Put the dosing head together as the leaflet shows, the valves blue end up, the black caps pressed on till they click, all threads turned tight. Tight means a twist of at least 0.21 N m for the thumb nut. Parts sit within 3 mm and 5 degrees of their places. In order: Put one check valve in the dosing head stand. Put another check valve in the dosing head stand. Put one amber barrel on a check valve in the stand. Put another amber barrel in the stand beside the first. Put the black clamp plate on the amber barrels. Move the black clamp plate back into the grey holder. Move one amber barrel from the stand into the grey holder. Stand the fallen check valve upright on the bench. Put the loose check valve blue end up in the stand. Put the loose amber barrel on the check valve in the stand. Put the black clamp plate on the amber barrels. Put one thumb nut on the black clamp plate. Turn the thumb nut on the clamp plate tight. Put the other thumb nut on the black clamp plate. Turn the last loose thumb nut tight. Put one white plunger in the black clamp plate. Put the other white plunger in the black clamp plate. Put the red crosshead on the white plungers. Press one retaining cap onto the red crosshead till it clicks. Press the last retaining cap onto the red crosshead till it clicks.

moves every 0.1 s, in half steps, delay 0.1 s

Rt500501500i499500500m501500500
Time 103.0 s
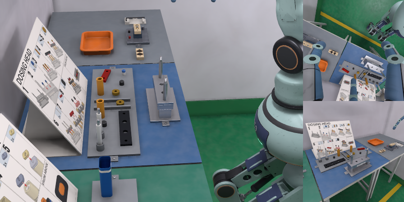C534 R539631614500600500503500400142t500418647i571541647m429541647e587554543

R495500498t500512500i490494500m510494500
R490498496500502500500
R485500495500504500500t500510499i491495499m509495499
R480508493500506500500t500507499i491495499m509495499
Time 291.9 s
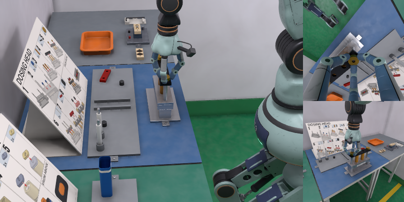C534 R512666527500600500402500479022t500482647i516510647m483511646e585554529

R499500503499610498500
R499500503500612500500
R501500502500608500500
R501500502500610500500
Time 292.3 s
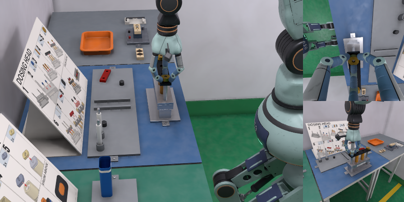C534 R512666527500600500419500559022t500481647i517509647m484510646e584554529

R501500502500612500500m510490494
R501500502500610500500
R501500502500612500500
R501500502500612500500
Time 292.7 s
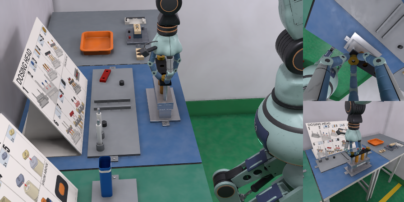C534 R512666527500600500490500600022t500481647i516509647m483510646e584554529

R503500501500610500500
R503500501500610500500
R502500499499612498500
R502500499499608498500
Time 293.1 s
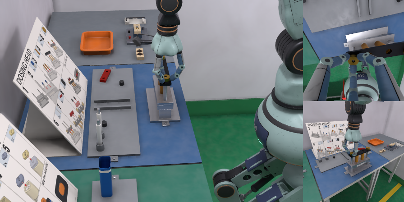C534 R512666527500600500568500573022t500481647i516509647m483509646e585554529

R502500499500600500500t500509496i489495495m508493496
R502500499500564500500t500503499i496498499m503498499
R500498500500522500500t500499500i501500500m499500500
Rt500497500i503502500m497501500
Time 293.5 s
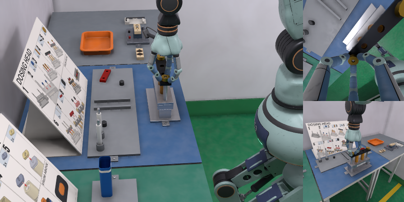C534 R512666527500600500597500523023t500480647i517509647m483510646e585554529

R500500500t500495500i504503500m496502500
Rt500494499i505504499m494503500
Rt500496499m497502500
Ri502501500m499501500
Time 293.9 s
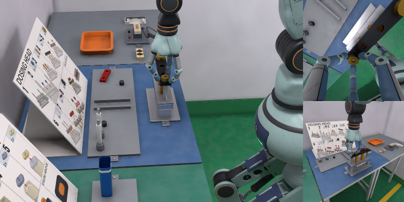C534 R512665527500600500597500523035t500474647i521512646m478512646e585554529

hold
Rt500501500
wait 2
R500500500500454500500
R500500500500408500500
R500500500500390500500
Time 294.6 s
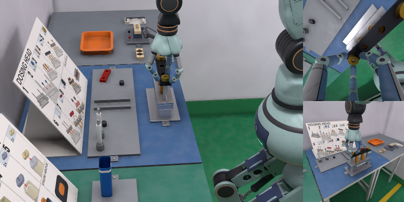C534 R512665527500600500594500535036t500474646i523513647m477513646e585554529

R500500500500392500500
R500500500500392500500
R500500500500392500500
R500500500500390500500
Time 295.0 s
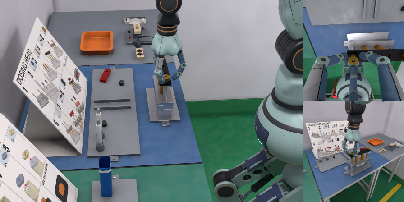C534 R512665527500600500537500593036t500474646i523513647m477513646e584554529

R500500500500390500500
R500500500500390500500
R500500500498392501500
R500500500498392501500
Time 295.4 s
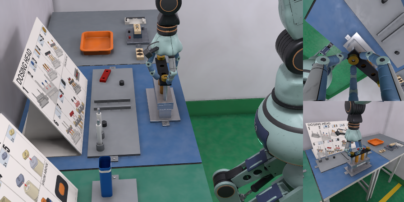C534 R512665527501600500455500589036t500474646i523513647m477513646e584554529

R500500500501392502500
R500502500501390502500
R500500500500390500500
R500500500500390500500
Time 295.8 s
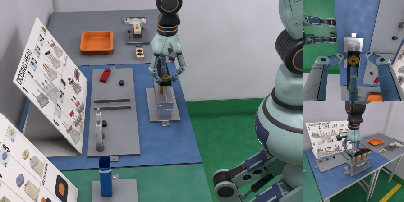C534 R512666527500600500404500527036t500474646i523513647m477513646e585554529

R500500500500390500500
R500500500500390500500
R500500500500392500500
R500500500501394502500
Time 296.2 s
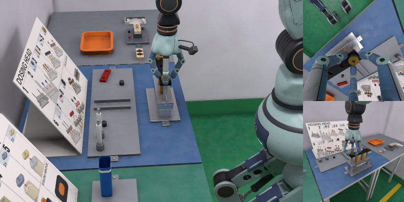C534 R512666527500600499416500446036t500474646i523513647m477513646e584554529

R500500500501400502500t500504500i495497500m504498500
R500500500500438500500
R500500500500478500500t500504500i495497500m504498500
Rt500504500i495497500m504498500
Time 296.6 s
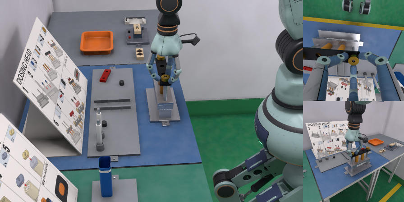C534 R512666527500600499468500405030t500477646i519511647m480512646e584554529

Rt500504500i499500500m504498500
Rt500505500m500500501
Rt500505497i491495495m508496496
Rt500510495i484490491m514492492
Rt500511494i483489491m516491491
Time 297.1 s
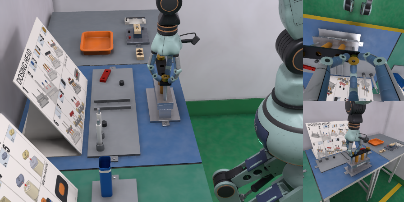C534 R512666527500600500469500405024t500481647i517510647m482510647e585554529

Ri484490492
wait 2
R500500500500544500500
R500500500500590500500
R500500500499604498500t500511495i483491491m515491492
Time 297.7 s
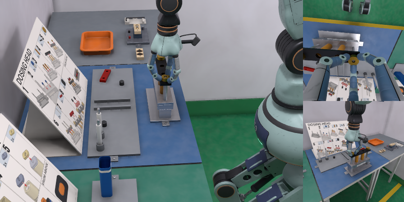C534 R512666527500600500456500410022t500482646i517509646m483510646e585554529

R500500500499606498500t500513494i480490489m517489490
R500500500500604500500t500514493i478489488m519488489
R500498500500604500500t500515492i477489487m520488488
R501498502500606500500
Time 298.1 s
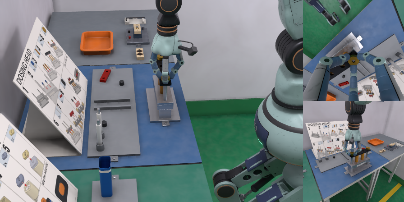C534 R512666527500600500405500467021t500482646i516509646m484510646e584554529

R501500502500606500500
R500498500500606500500
R500498500499606498500
R501500502499604498500
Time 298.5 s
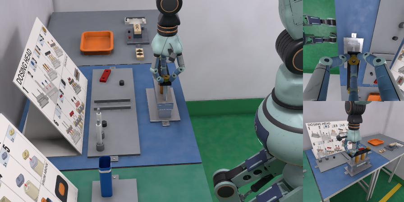C534 R512666527500600500411500546021t500482646i516509646m484510646e585554529

R501500502500604500500
R500498500500592500500
R500498500500578500500
R500498500500560500500t500513494i480492489m515489491
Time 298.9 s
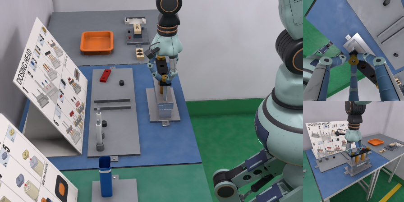C534 R512666527500600500467500595021t500481646i517508646m485510646e584554529

R500498500500546500500t500510495i482494492m512490493
R501500502500532500500t500511495i481494491m512489492
R501500502500524500500t500513494i479493489m514487491
Rt500515493i476493488m516486490
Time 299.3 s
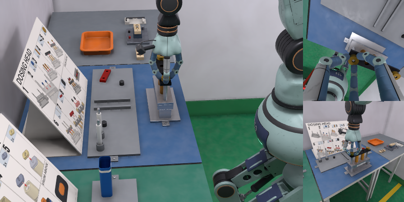C534 R512666527500600500503500600022t500481646i517507646m485511646e585554529

Rt500516492i475493487m517485489
hold
Rm516485489
R500498500500504500500t500517492i474493486m517484488
R500498500500514500500t500518491i473493485m518483487
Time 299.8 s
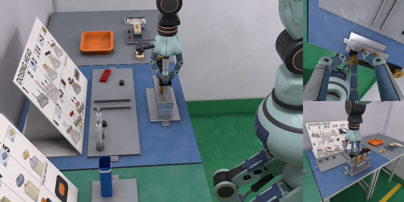C534 R512666527500600500509500600021t500481646i517507646m485510646e585554529

R500500500499524498500
R500500500499528498500
R500500500500526500500
R500500500502522499500
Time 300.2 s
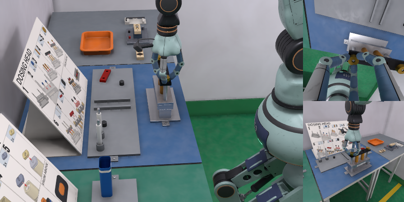C534 R512666527500600499525500597021t500481646i517507646m485511646e584554529

R500500500502516499500t501518491i472494485m518482487
R501500502500510500500
Rt501518491m517480486
hold
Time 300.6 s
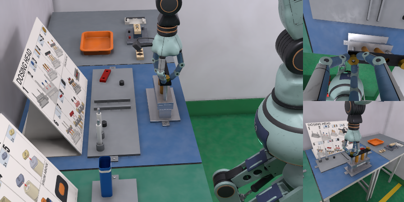C534 R512666527500600500534500594021t500481646i517507646m485511646e584554529

hold
R500500500500512500500t501525486i465490477m525476479
R500500500500522500500t501526485i463489475m526475477
R501500502500526500500t501526484i463489474m526475476
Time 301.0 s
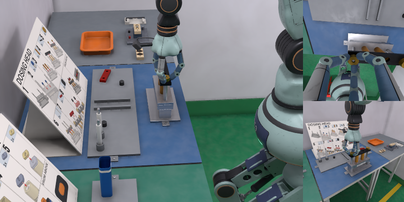C534 R512666527500600500539500592021t500481646i517507646m485511646e584554529

R501500502500524500500t501526484i462490474
R500498500500520500500
R503498501500516500500
Rt501526485i464491475m527472475
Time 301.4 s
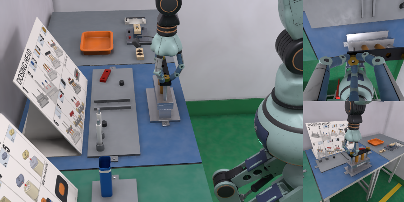C534 R512666527500600500552500585020t500482645i515506646m484512646e584554529

R504500498t501526485i464493476m527472475
hold
Rt501526485m526471475
R504498498499504498500
R504498498499510498500
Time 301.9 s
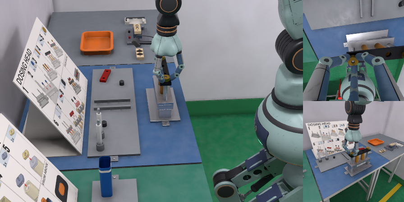C534 R512666527500600500554500584020t500482645i515506646m484512646e584554529

R504498498500516500500t501526484i463494475m526470474
R506498498500516500500
R506498498500514500500t501526485i463496476m525468474
hold
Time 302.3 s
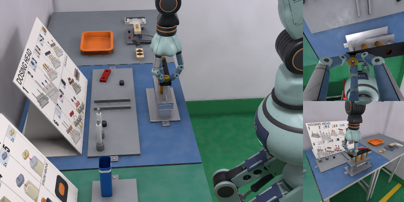C534 R512666527500600500562500579020t500482645i515505646m484512646e584554529

hold
Rt501520489i470494482m523475480
Rt500507497i490498496m508492496
Rt500499500i501501500m499500500
Rt500497500i502502500m497501500
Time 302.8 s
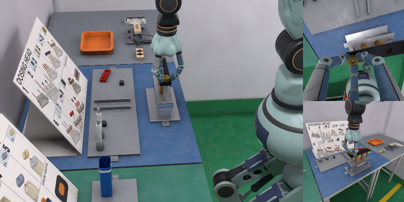C534 R512666527500600500564500577022t500481646i517504646m485513646e584554529

Rt500496500i502504500m495501500
Rm496501500
Ri500502499
Rt500501500i500501499
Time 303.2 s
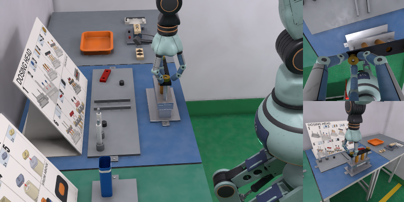C534 R513666527500600500564500577030t500476646i520508646m481514646e585554529

Rt500501500
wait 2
R500500500500464500500
R498500501500428500500
R498500501500414500500
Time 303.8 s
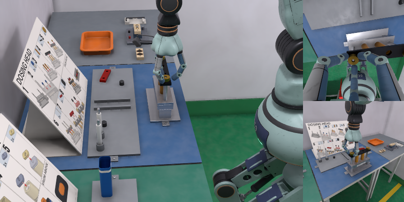C534 R513666527500600500549500587030t500477646i520509646m480515646e585554529

R500500500500412500500t500499500i502502501m499499500
R501500497500414500500t500498500i502503501
R499500498500418500500t500503501i496501501m502496501
R500500500500450500500
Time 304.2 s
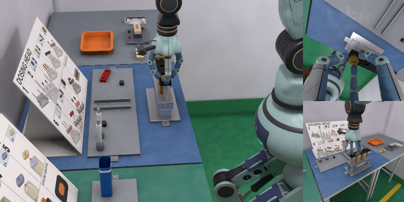C534 R512666526501600500485500599032t500476646i521511646m479514646e584554529

R500500500500484500500t500504500i495498500m503497500
R500500500t500505500i495497500m505497500
R500500500500500500500t500501500i500500499m505497500
Rt500503499i495497498m504498498
Rt500509495i487493493m511493493
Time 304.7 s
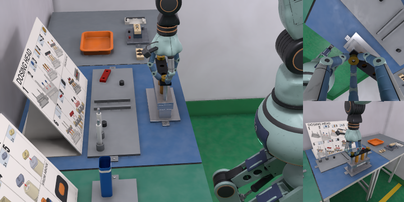C534 R512666527501600500471500596024t500480647i518510647m483510648e584554529

Rt500513494i482490491m515491491
Ri484490491
hold
Rm515492492
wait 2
R500500500500512500500t500517491i478487486m521488487
R500500500500524500500t500519490i476485484m524487485
